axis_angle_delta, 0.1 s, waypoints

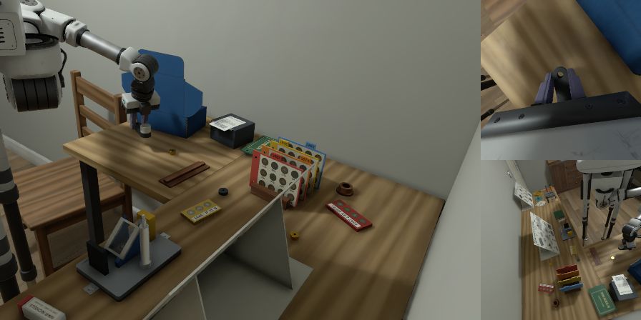R 522 237 73, -5 32 -95, 99 17 0, 26. Base. Camera 271 -954 606, 42 77 -48, 89 -44 9

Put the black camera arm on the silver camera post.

position: 5.6 -8.5 4.4; rotation: 0.20 0.00 -0.98 24.3; gripper: 0.0
base: -0.1 0.0 0.0
